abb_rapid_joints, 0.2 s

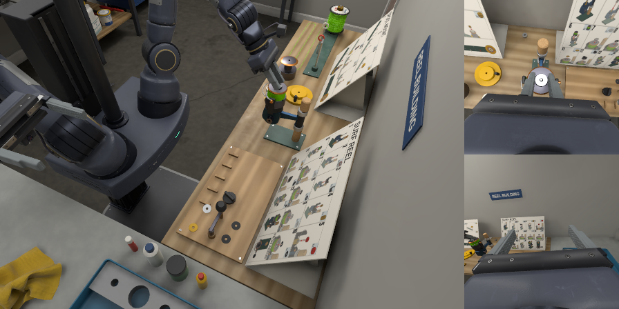R joints 15 -73 -20 136 32 46 114, 215 -309 413, 99 13 -7, 13 -99 -2, 110. L joints 49 1 52 121 137 -27 29, 462 246 222, 60 -1 -80, -2 -100 0, 26. Torso joints 493. Base. Camera 624 -494 802, -24 57 -79, 91 41 2
T_ROB_R: MoveAbsJ [14.5,-72.5,-20.3,135.5,31.9,46.3,114.0], vmax, fine, tool0;
T_ROB_R: g_MoveTo 110.0;
T_ROB_L: MoveAbsJ [48.6,1.1,51.9,121.3,136.7,-26.6,29.2], vmax, fine, tool0;
T_ROB_L: g_MoveTo 25.8;
Set_torso [492.7];
Set_base [0.0,0.0,0.0];

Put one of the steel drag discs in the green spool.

T_ROB_L: g_MoveTo 40.8;
Set_base [0.1,-0.1,0.0];
